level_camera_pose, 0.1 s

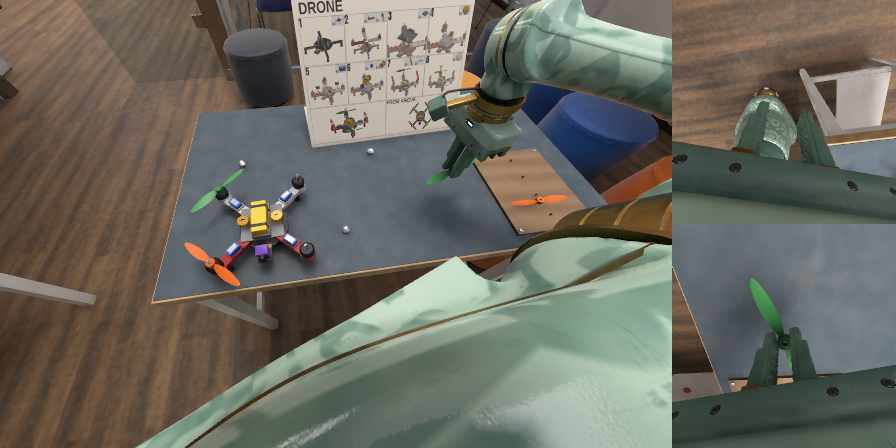R 236 336 324, 0 100 0, -31 0 95, 14. L -490 314 -9, 0 100 0, 23 0 97, 33. Base. Head -29 60. Camera 437, 0 87 50, 100 0 0
R559584331500600500469500595014 L377579248500600500523500597033 B500500500 E500500

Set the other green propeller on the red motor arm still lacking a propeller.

R545583329500600500462500592007 E501500
